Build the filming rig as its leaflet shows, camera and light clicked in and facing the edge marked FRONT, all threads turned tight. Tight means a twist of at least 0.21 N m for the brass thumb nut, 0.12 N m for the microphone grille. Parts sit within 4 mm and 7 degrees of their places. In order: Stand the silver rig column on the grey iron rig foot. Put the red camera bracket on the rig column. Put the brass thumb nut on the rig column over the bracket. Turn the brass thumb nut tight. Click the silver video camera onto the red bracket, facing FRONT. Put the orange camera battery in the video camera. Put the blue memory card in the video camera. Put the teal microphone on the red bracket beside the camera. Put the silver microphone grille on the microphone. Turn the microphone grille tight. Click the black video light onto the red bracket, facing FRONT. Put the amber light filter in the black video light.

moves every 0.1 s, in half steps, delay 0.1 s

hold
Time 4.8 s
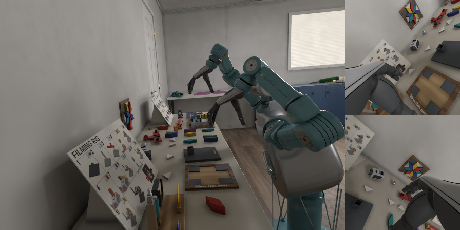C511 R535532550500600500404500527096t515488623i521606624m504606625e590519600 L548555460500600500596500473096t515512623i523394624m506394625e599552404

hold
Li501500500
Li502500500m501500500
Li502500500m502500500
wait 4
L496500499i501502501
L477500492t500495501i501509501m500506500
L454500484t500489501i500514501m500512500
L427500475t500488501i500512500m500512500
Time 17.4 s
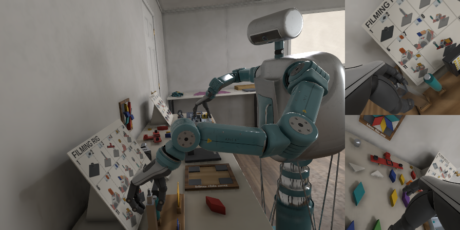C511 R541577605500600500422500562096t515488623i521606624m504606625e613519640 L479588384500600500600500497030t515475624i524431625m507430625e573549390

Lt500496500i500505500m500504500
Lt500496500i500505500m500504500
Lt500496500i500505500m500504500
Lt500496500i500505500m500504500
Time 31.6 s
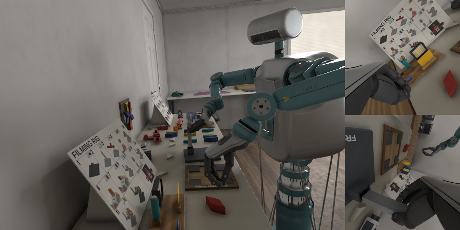C511 R517578533413550500500500400021t515528624i524563626m507563625e574524622 L527577390500600500600500494000t515457624i524448625m507448625e618508370

R500512497497500500500e497508497
R500514497
R500516500
R500514500
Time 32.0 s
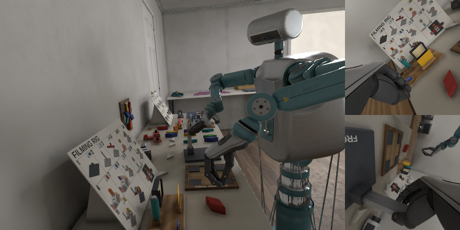C511 R517581532413550499500498400021t515528624i524563626m507563625e573527622 L527577390500600500600500494000t515457624i524448625m507448625e618508370

hold
R500502500
hold
hold
R500512500
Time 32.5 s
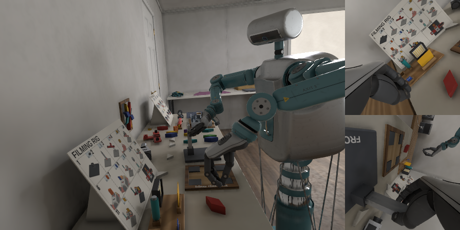C511 R517582532413550499500498400021t515528624i524563626m507563625e573528621 L527577390500600500600500494000t515457624i524448625m507448625e618508370

R500522500
R501526501
R501524501
R500522500
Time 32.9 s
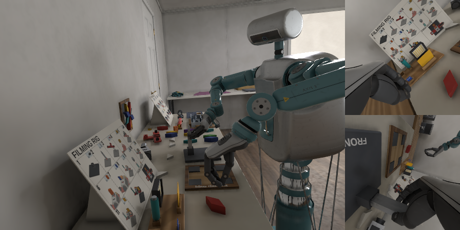C511 R517587532413550499500498400021t515528624i524563626m507563625e574531621 L527577390500600500600500494000t515457624i524448625m507448625e618508370

R500516500
R500510500
hold
hold
